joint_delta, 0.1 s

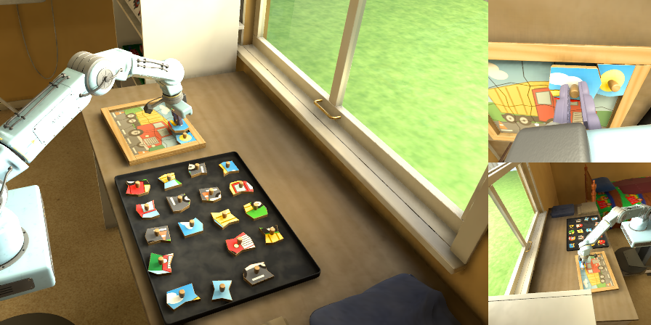R joints -35 64 -2 53 -18 63 0, 656 398 819, 15 5 -99, 31 -95 0, 13. Torso joints 468. Base. Camera 254 -912 1689, 37 70 -61, 91 -41 7

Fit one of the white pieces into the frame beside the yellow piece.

R500501500502501496501496 B500500500
